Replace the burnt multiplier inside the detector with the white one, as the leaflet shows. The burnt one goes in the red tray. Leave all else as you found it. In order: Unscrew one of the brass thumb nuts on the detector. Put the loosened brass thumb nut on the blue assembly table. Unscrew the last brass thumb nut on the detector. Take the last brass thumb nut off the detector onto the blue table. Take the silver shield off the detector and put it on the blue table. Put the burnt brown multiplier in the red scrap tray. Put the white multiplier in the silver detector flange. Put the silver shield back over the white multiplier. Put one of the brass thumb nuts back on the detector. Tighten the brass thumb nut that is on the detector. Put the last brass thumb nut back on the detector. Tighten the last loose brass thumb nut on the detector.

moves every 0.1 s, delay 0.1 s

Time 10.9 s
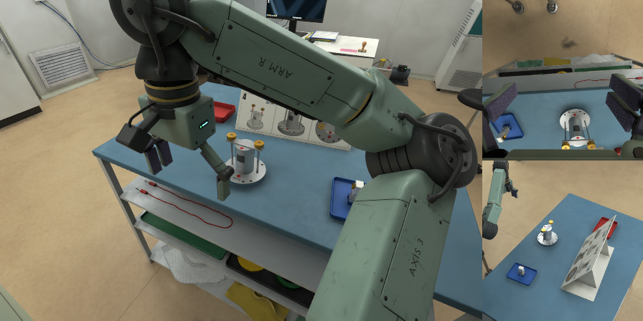C540 R485570317500600500415500552120e564551309 E531539

hold
B500501500
B501504500
B503508500
B505513500
B506516500
B507520500
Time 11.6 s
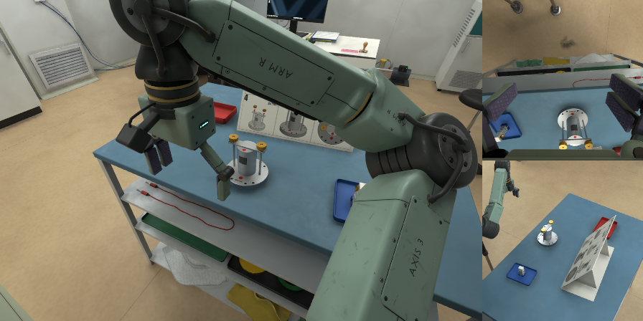C540 R485570317500600500415500552120e564551309 E531539

B509524500
B510528500
B511530500
B512533500
B513536500
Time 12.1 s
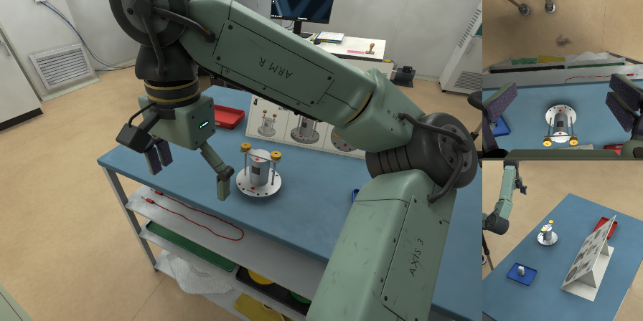C540 R485570317500600500415500552120e564551309 E531539

B514539500
B514541500
B515542500
B515542500
B516543500
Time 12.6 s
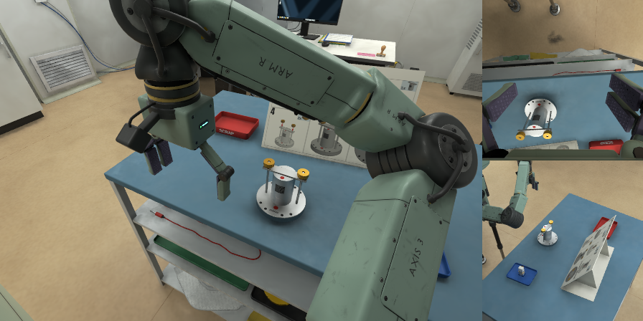C540 R485570317500600500415500552120e563551311 E531539

B516544500
B516545500
B516544501
B516544501
B515542500
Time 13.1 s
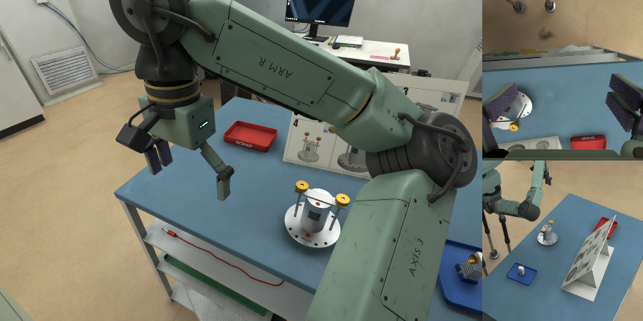C540 R485570317500600500415500552120e564551309 E531539

B514541500
B514539500
B514538500
B513535500
B512532500
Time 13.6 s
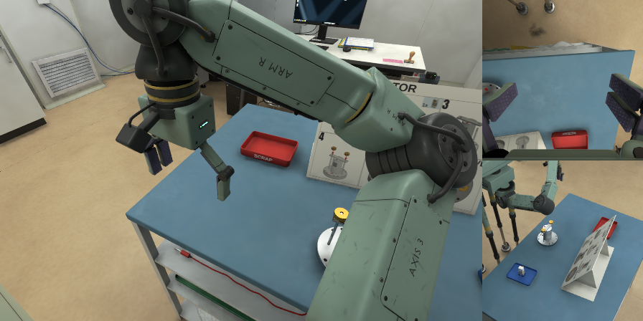C540 R485570317500600500415500552120e563551311 E531539

B510529500
B509526500
B508523500
B507519500
B506515500
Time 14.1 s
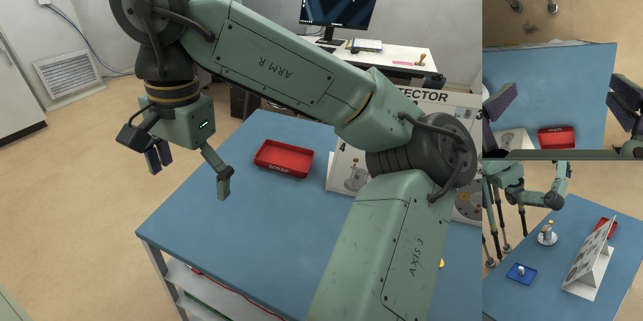C540 R485570317500600500415500552120e564551310 E531539

B504511500
B502507500
hold
hold
hold
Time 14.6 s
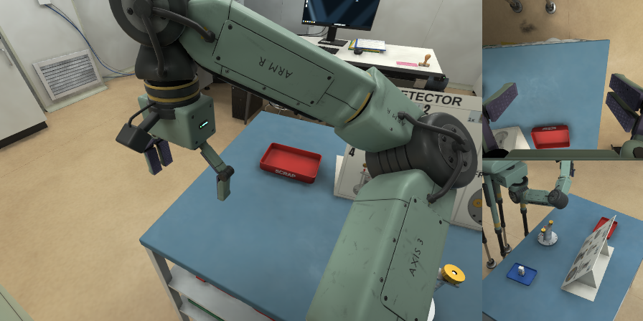C540 R485570317500600500415500552120e564551309 E531539

hold
hold
E493500
E471501
E439501
E407502
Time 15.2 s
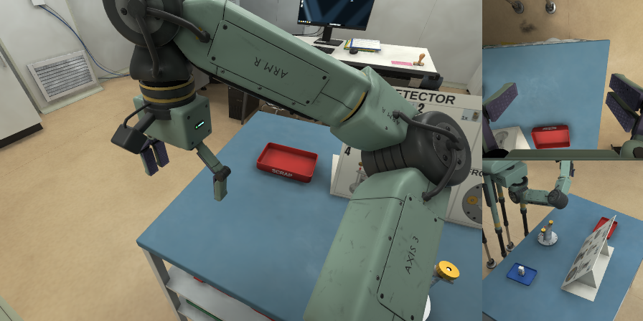C540 R479570315500600500411500546120e559551313 E528539

E388502
E386502
E401502
E432501
hold
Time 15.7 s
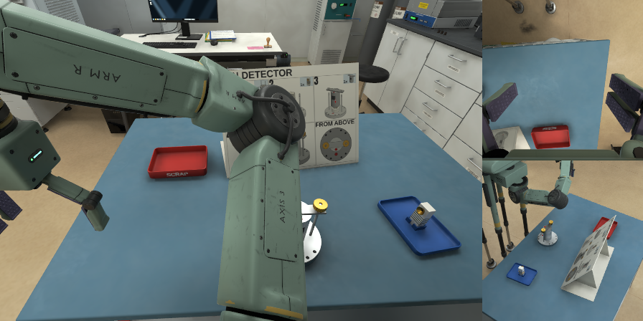C540 R436570288500600500400500493120e505551328 E496540

hold
hold
hold
hold
hold
R507500504500513500460e524482494
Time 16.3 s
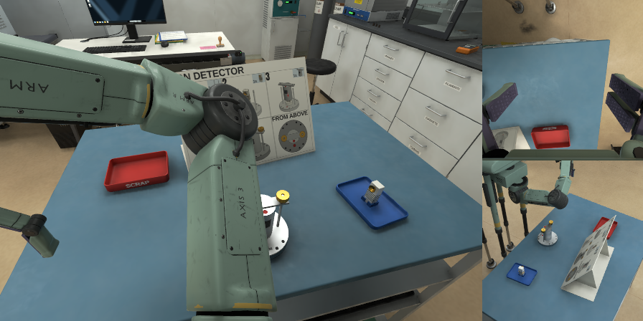C540 R431570282500600500401500485120e497551327 E491540

R515500508500527500460e541474490
R523500512500540500460e548478488
R526501514500548500460
R527501515500552500460e547488486
R528500515500553500460e546489483
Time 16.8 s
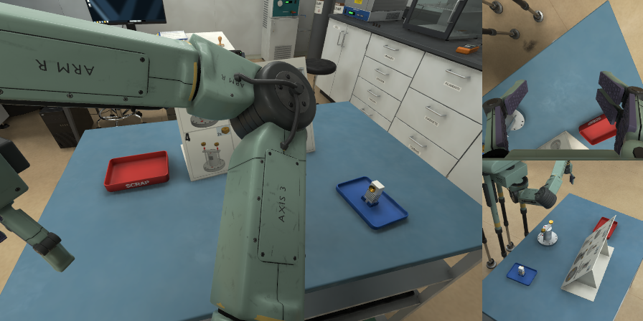C540 R444570289500600500423500563084e521540321 E491540

R528500515500552500460
R529500515500553500460
R528500515500552500465e540491475
R528501515500553500500e533502483
R527501515500552500500e531501481
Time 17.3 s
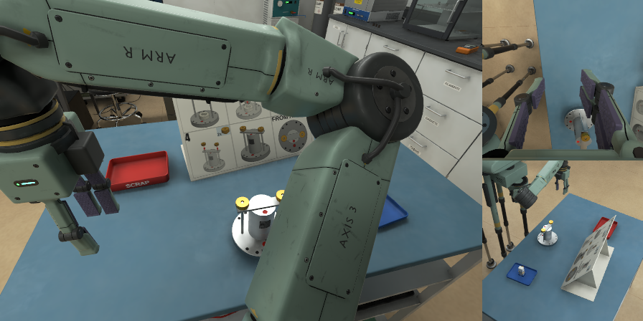C540 R459570297500600500511500599039e543535309 E491540

R528501516500552500500e530503481
R528500515500552500500e529499476
R528501515500553499500e527499476
R528501515500552499500e525498474
R528501515500552500500e523501476
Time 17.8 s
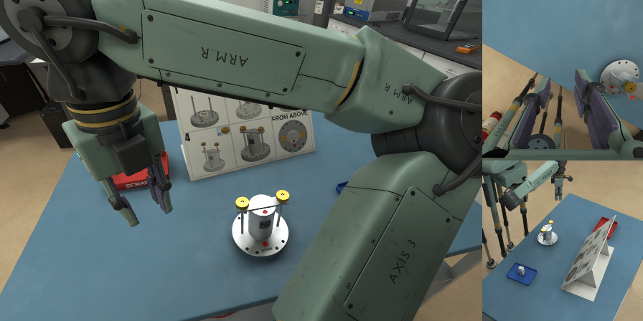C540 R474571305500600500588500547035e559535296 E491540

R528500515500553500500e522500474
R528500515500553500500e519500476
R528501515500552499500e516499476
R528501516500553499500e515503481
R528501516500553499500e514510488
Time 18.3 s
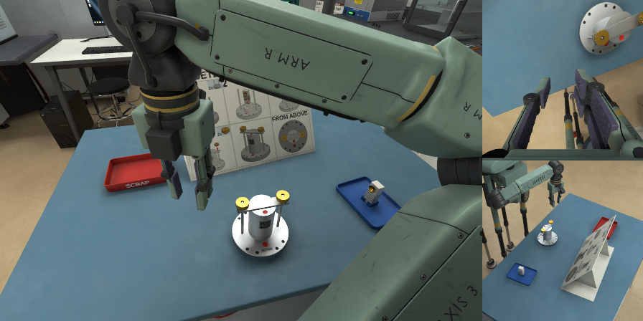C540 R488571313500600500592500461035e569536284 E491540

R528501515500553500500e514512490
R528502515500553500500e513509486
R527503515500552499500e511505485
R524507513500548499500e509504486
R521511511500543499500e509507489
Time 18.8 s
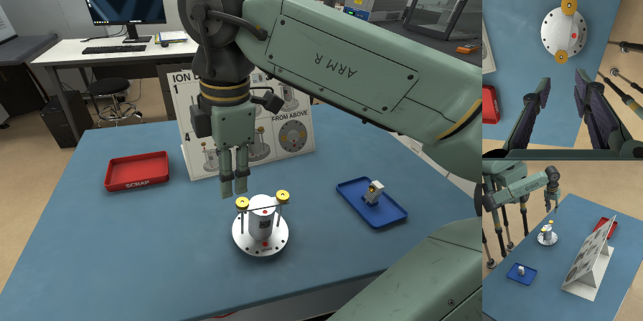C540 R502573321500600499520500402035e576541277 E491540

R513513507501526499500e506505492
R503512502500508500500e503500494
R500508500500501500500
R500503499
hold
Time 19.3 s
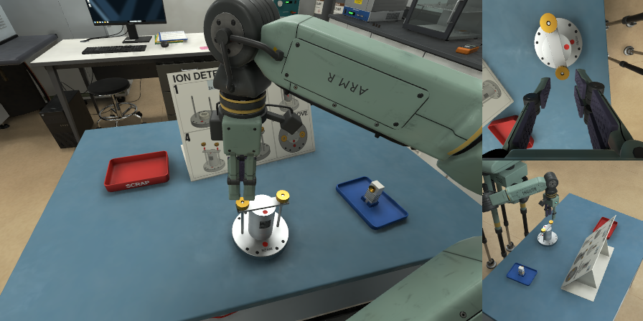C540 R506578322500600500497500400035e578542274 E491540

hold
R500505500500503500500
R500511501500507500500
R500517501500512500500
R500521500500515500500e504507499
R501519500500512500500e504509501
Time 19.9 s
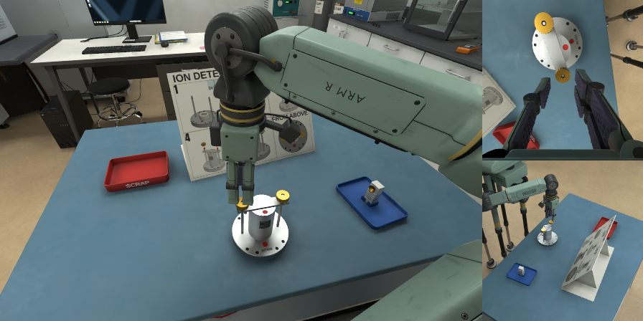C540 R506583323500600500484500401035e579543273 E491540

R500516500500507500500e504507500
R500511500501503500500
R500508500
R500505500500500500500
hold
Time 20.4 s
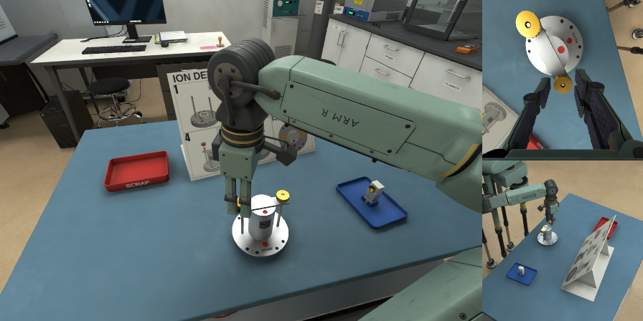C540 R506590323500600500474500403035e580545273 E491540

hold
hold
R500499500500489500479
R500499500500476500500
R500500501500463500500
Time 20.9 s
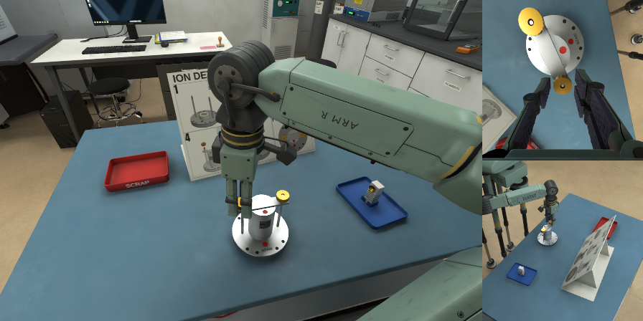C540 R506590323500600500491500400032e580548275 E491540

R500500500500452500500e502513509
R499500500500448500500e501510507
R499500500500447500500e500507505
R499500500500446500500e500501501
R499500500500445500500e500496498
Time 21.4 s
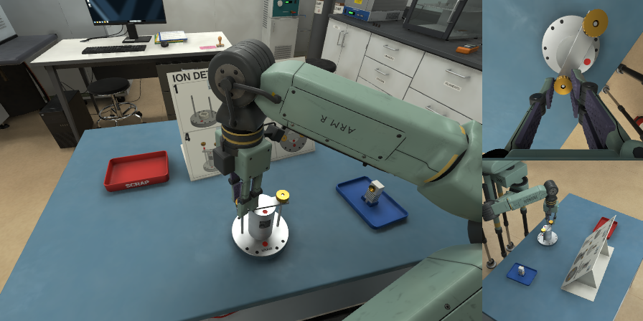C540 R506590323500600500575500434023e581553278 E491540

R499500500500445500500e500498499
R499500499500445500500e500501501
R499500499500447500500e500501501
R500500500500447500500e500502501
R500500500500446500500e500502501
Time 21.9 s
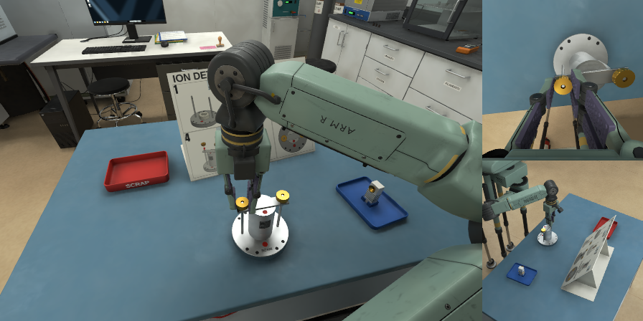C540 R506590322500600500592500538023e581553278 E491540

R500500500500446500500e500498499
R500500500500446500500e500497498
R500500500500447500500e500499499
R500500500500446500500e500500500
R500500500500447500500e500497498
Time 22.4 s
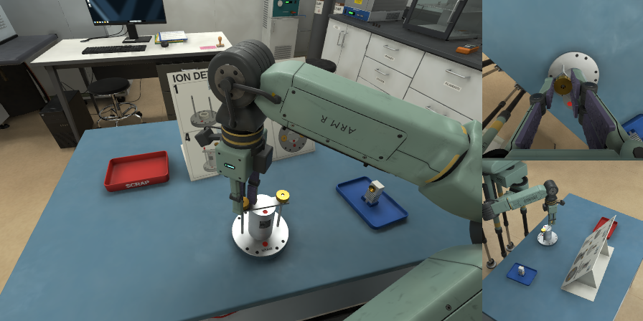C540 R506590322500600500528500596023e581552278 E491540

R500500500500446500500e500502501
R500500500500446500500e500504503
R500500500500445500500e500500500
R500500500500447500500e500497498
R500500501500447500500e500500500
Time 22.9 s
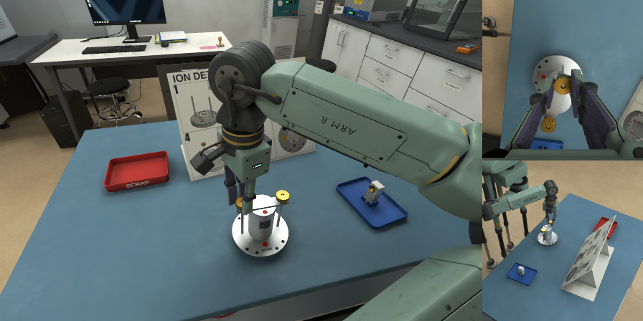C540 R506590322500600500434500575023e581553278 E491540

R500500501500446500500e500500500
R499500501500447500500e499497499
R499500500500446500500e500502502
R499500500500447500500e500504503
R499500500500447500500e500499500
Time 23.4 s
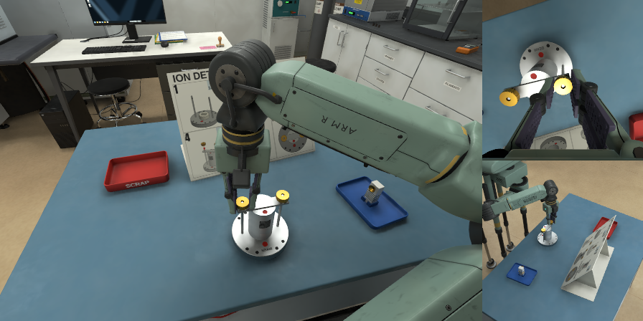C540 R506590322500600500401500485023e581553278 E491540

R499500500500446500500e500506505
R499500500500450500500
R499500500500469500500
R499500500500488500500
hold
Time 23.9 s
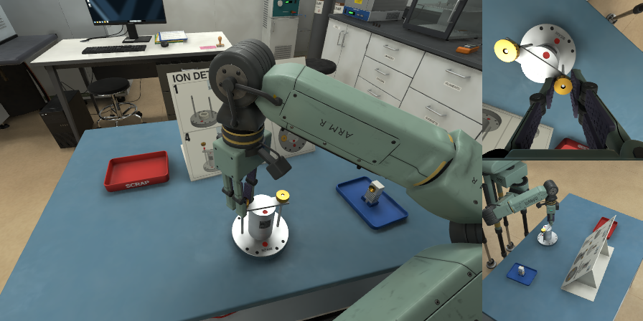C540 R506590323500600500433500426023e581559282 E491540

hold
R499500500500511500515
R499500500500524500508e500484490
R500500500500538500500
R500500499500548500500
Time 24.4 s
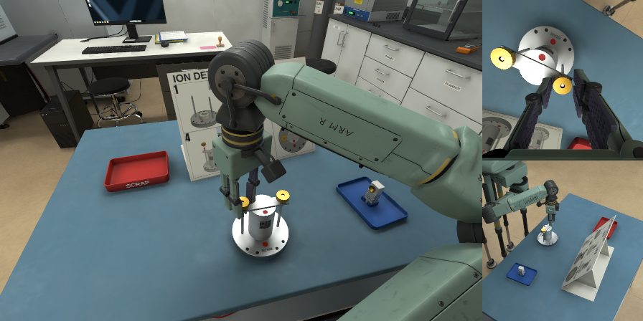C540 R506590323500600500413500451038e581553278 E491540

R500500499500552500500e496470479
R500500500500552500500e496477484
R501500500500552500500e498490492
R500500500500553501500e500498497
R500499500500553500500e501501500
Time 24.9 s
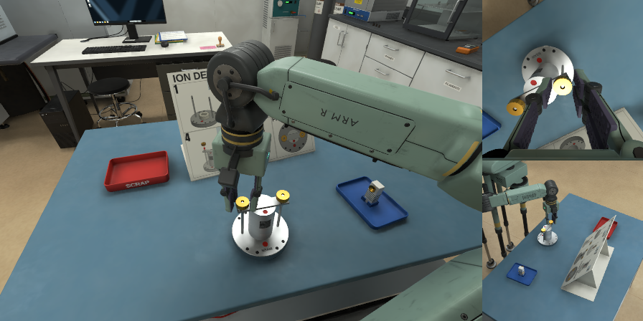C540 R506590322500600500411500545031e579543272 E491540

R500499500500553500500e501503502
R500500500500554500500e501502500
R500500500500553500500e500500499
R500500500500554500500e500501501
R499500500500553500500e501502502
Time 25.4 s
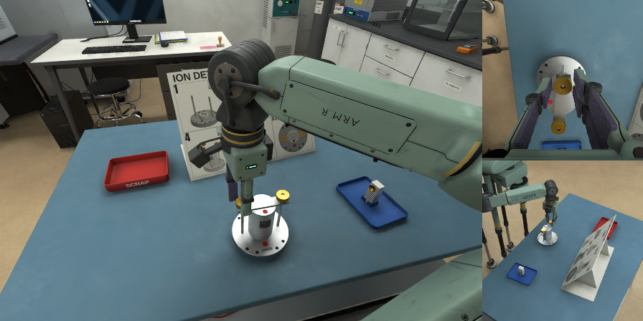C540 R506590322500600500490500599031e579544272 E491540

R499500500500552500500e500500501
R500500500500552500500e500499499
R500500500500553500500e500502501
R500500500500552500500e500503502
R500500500500554500500e500501500
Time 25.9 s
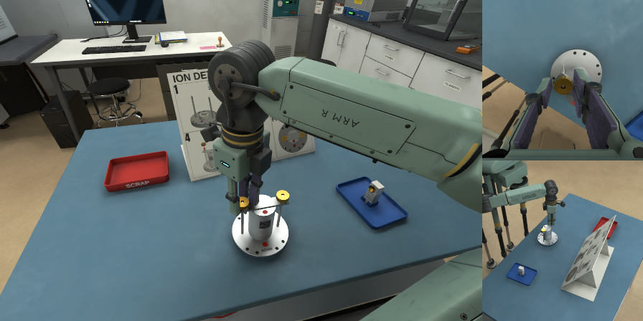C540 R506590322500600500577500564031e580545273 E491540

R500500500500552500500e500499499
R500500500500553500500e500501501
R500500500500553500500e499502503
R500500500500553500500e499497499
R500500500500554500500e498496499
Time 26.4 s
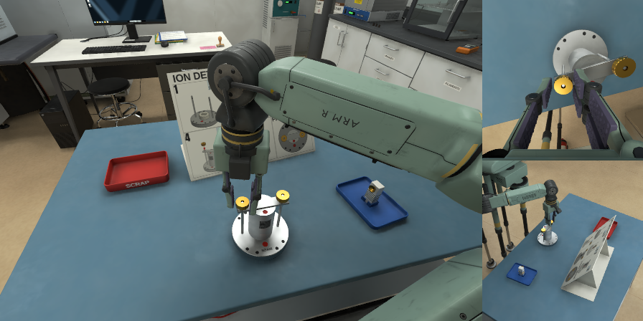C540 R506590322500600500596500471031e580544272 E491540

R500500500500553500500e499499500
R500501501500553500500e499500500
R500500501500553500500e499499500
R500500500500553500500e500501501
R500500500500553500500e501503502
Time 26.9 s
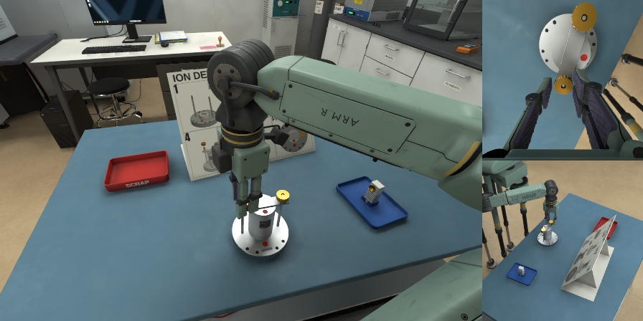C540 R506590323500600500529500404031e579544272 E491540

R500500500500550500500e500498499
R500500500500532500500
hold
hold
hold
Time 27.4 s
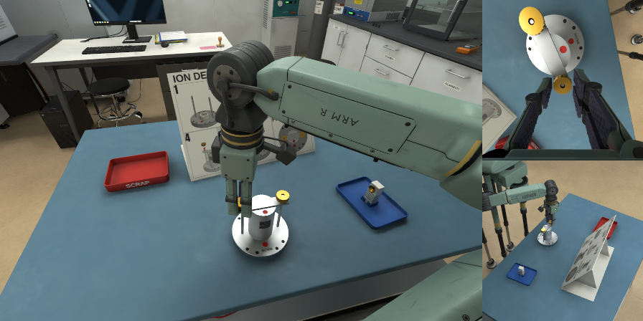C540 R506590323500600500481500402031e579543271 E491540

R501499500500489500488
R501500500500476500500
R500500500500462500500e504525517
R499500500500453500500e503526518
R499500500500448500500e501515511
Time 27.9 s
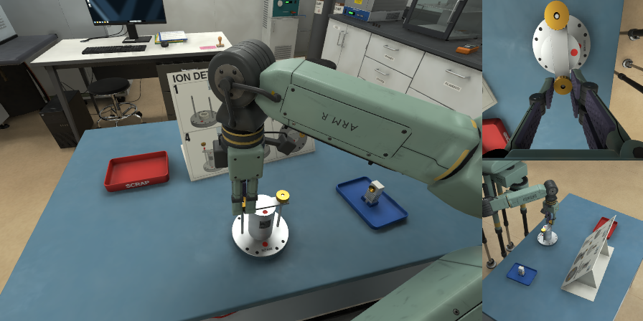C540 R506590323500600500532500405023e581551277 E491540

R499500500500447500493e500505504
R499500500500448500504e500502502
R499500500500447500500e500500501
R499500499500446500500e500497498
R500500499500448500500e499496497
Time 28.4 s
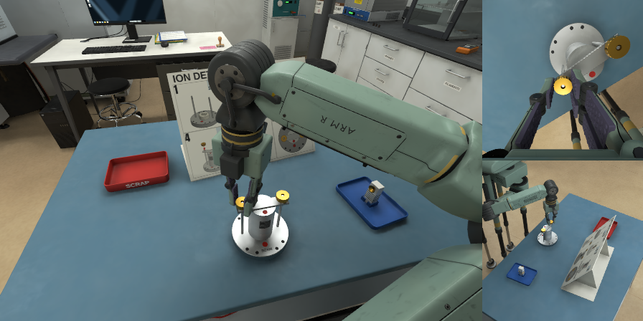C540 R506590323500600500597500475023e581552278 E491540

R500500499500448500500e499502502
R500500499500448500500e500503502
R500500500500448500500e499498500
R500500500500448500500e499499500
R500500500500446500500e500499499
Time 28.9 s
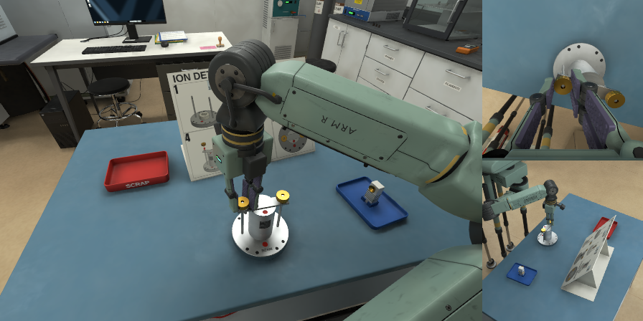C540 R506590323500600500575500567023e581553278 E491540

R500500500500447500500e499497498
R500500500500448500500e500502502
R500500500500448500500e500504503
R500500500500448500500e500499499
R500500500500446500500e500497498
